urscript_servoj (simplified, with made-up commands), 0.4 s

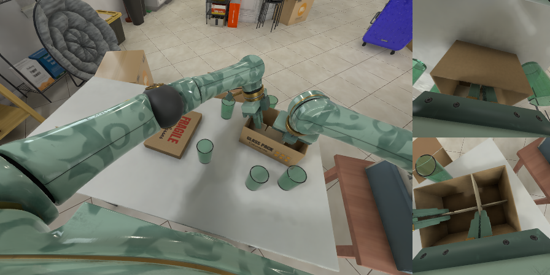R joints 76 37 -83 111 82 -112 -52, 515 -164 895, 41 -14 -90, -31 -95 0, 1. L joints 78 -7 -70 36 111 -92 -44, 568 -76 864, -13 -40 -91, 95 -31 0, 7. Torso joints 307. Base. Head 15 56. Camera 147 18 1331, 55 15 -82, 26 -97 0
right: servoj([1.3276, 0.6380, -1.4402, 1.9421, 1.4367, -1.9499, -0.9140])
right: rq_move(252)
left: servoj([1.3553, -0.1298, -1.2188, 0.6265, 1.9308, -1.6055, -0.7611])
left: rq_move(238)
set_torso([0.307])
set_base([0.000, 0.000, 0.0000])
set_head([0.2621, 0.9697])

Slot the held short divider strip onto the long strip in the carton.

right: servoj([1.3064, 0.6344, -1.4445, 1.9250, 1.4063, -1.9253, -0.9287])
right: rq_move(255)
left: servoj([1.3566, -0.1334, -1.2179, 0.6187, 1.9314, -1.6058, -0.7650])
left: rq_move(235)
set_base([0.000, 0.000, -0.0003])
